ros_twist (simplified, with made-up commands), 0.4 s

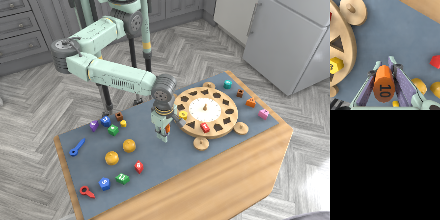R 709 -66 54, -1 0 -100, 41 -91 0, 17. Base. Camera 1205 -324 838, -58 31 -75, 47 88 0

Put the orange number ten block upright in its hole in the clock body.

twist: {linear: {x: 0.000, y: 0.000, z: -0.052}, angular: {x: 0.00, y: 0.00, z: 0.00}}
gripper: {position: 0.017}
cmd_vel: {linear: {x: 0.000, y: 0.000}, angular: {z: 0.000}}
